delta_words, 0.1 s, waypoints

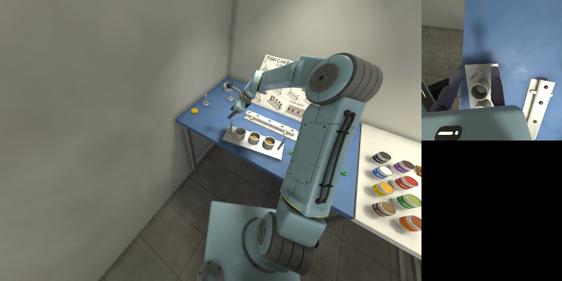R 116 486 588, -49 86 15, 29 0 96, 56. Camera 637, 0 79 61, 100 0 0

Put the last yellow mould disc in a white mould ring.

R left 60 down 11 away 47 tipaway 1 cw 11 tipleft 1
